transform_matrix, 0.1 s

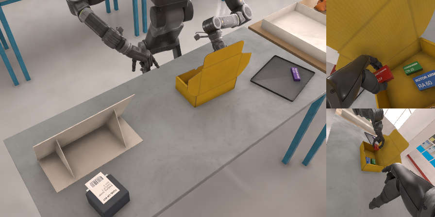R 402 -344 192, 7 16 -98, 41 89 18, 72, tips 15 -12 123, 16 106 124, 6 44 74, -10 40 67, -21 39 60. L 480 27 121, 10 1 -100, -99 -12 -10, 40, tips 14 -19 124, 23 -73 126, 6 -74 125, -10 -42 56, -22 -42 51. Base. Camera 1461 -743 1117, -62 29 -73, 41 91 1
right matrix: -0.909 0.410 0.074 0.402 0.417 0.895 0.161 -0.344 -0.001 0.177 -0.984 0.192; gripper: 0.072; thumb: 0.015 -0.012 0.123; index: 0.016 0.106 0.124; middle: 0.006 0.044 0.074; ring: -0.010 0.040 0.067; little: -0.021 0.039 0.060
left matrix: 0.117 -0.988 0.097 0.480 -0.993 -0.117 0.010 0.027 0.002 -0.098 -0.995 0.121; gripper: 0.040; thumb: 0.014 -0.019 0.124; index: 0.023 -0.073 0.126; middle: 0.006 -0.074 0.125; ring: -0.010 -0.042 0.056; little: -0.022 -0.042 0.051
base: 0.000 0.000 0.000

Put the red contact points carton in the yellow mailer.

right matrix: -0.910 0.408 0.076 0.402 0.415 0.896 0.160 -0.344 -0.003 0.177 -0.984 0.193; gripper: 0.071; index: 0.016 0.105 0.124; middle: 0.006 0.043 0.074
left matrix: 0.146 -0.984 0.102 0.488 -0.989 -0.145 0.020 0.017 -0.005 -0.104 -0.995 0.079; gripper: 0.025; thumb: 0.015 -0.036 0.121; index: 0.022 -0.065 0.124; middle: 0.006 -0.065 0.123; ring: -0.010 -0.042 0.057
